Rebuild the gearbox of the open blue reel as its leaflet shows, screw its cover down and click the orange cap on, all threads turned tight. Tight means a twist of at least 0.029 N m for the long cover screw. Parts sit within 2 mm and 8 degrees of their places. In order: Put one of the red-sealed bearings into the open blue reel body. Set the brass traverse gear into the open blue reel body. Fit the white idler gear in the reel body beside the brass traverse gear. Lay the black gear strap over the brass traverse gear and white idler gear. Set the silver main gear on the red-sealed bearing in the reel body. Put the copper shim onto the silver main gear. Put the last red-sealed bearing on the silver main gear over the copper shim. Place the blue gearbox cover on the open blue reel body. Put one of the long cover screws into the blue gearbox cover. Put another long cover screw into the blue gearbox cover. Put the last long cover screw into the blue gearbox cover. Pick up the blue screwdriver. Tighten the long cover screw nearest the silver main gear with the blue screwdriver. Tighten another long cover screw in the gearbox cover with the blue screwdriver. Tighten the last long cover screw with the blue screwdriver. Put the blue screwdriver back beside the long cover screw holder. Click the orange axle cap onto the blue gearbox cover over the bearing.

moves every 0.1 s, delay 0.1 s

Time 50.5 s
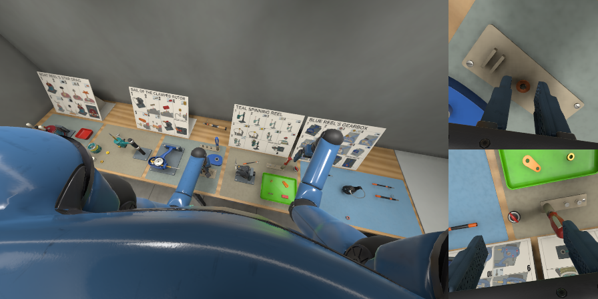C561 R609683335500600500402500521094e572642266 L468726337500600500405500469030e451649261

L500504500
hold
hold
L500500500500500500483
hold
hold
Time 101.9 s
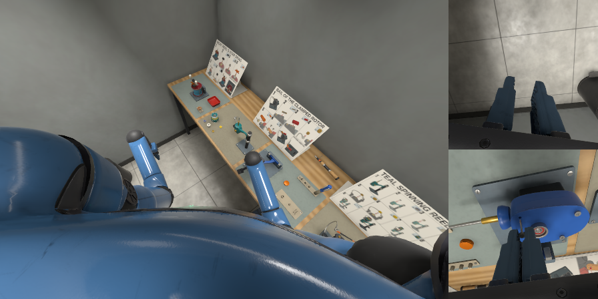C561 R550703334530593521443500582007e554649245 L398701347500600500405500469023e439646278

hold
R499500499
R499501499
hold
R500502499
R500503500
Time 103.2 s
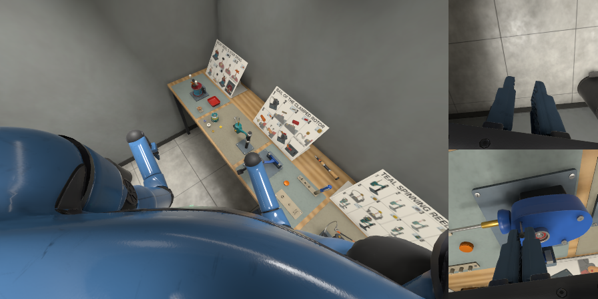C561 R550705334530593521443500582007e554649245 L398701347500600500405500469023e439646278

R500507500
R500508499
R501508499500499500507
R501505500
hold
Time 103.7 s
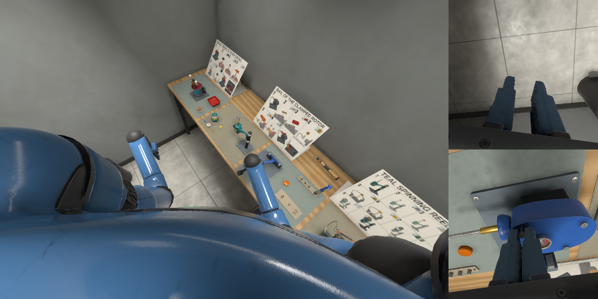C561 R550708334530593521442500582007e554649244 L398701347500600500405500469023e439646278

hold
hold
hold
R500498500
R502491499
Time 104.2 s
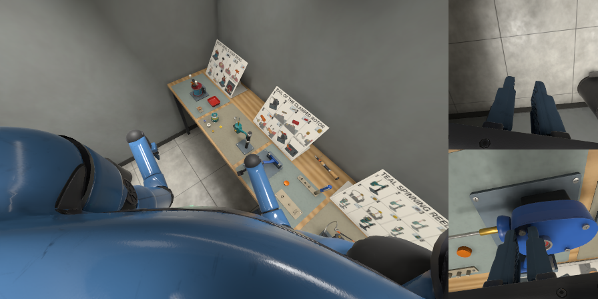C561 R550709334530593521442500581014e554649245 L398701347500600500405500469023e439646278

R506484497499500501530
R520480492498500502500
R536480487498500504500
R545483484497501505500
R548485483496500504500
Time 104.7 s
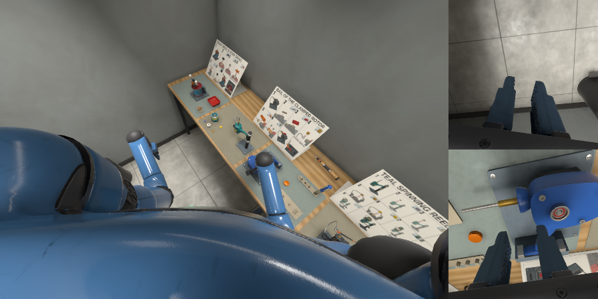C561 R562700330526595519442499582041e556649240 L398701347500600500405500469023e439646278

R548486482496500504500
R548486483497500504500
R548486483497500504500
R548486483496500504500
R549487483496500504500
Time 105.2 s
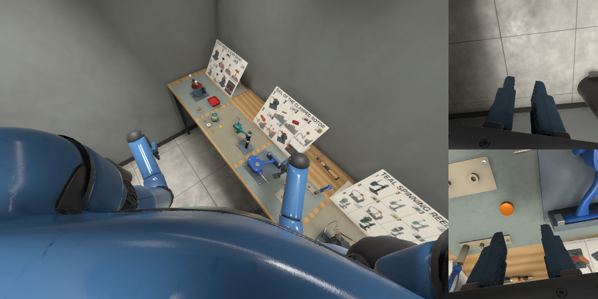C561 R589692320517598513442499581044e556649237 L398701347500600500405500469023e439646278

R550488483496501504500
R550490483496501504500
R550492484496500504500
R550495484496500504500
R550498483496500504500
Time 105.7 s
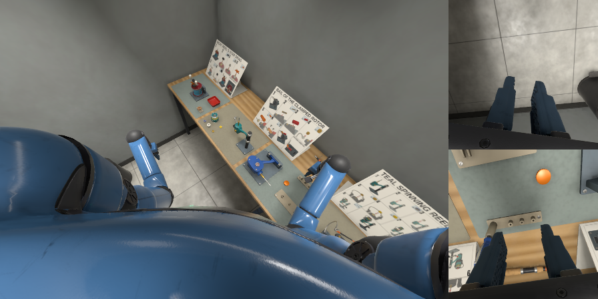C561 R613687312509599507442500582044e563648245 L398701347500600500405500469023e439646278

R549502483497500504500
R545506485497500504500
R533509489497500503500
R519509494
R508505498499500500500
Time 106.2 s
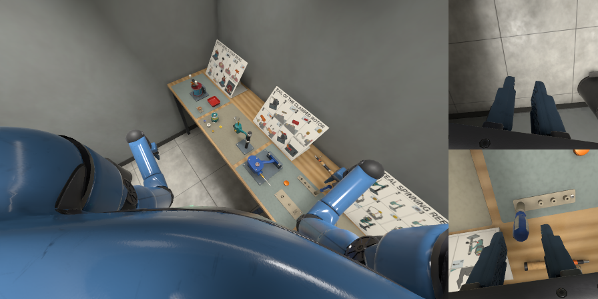C561 R638689303500600501442499581044e577645253 L398701347500600500405500469023e439646278

hold
R499500500
hold
hold
hold
R500507500
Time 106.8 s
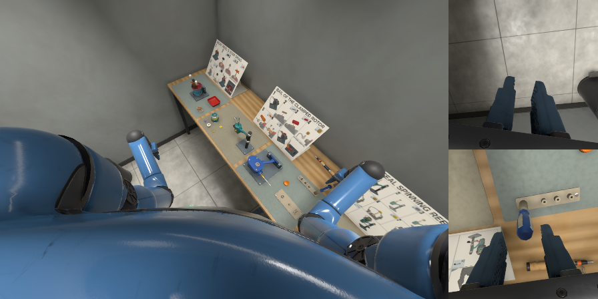C561 R640690303500600500442500581044e578645254 L398701347500600500405500469023e439646278

R500515500
R500523500
R500529500
R500531500
R500529500
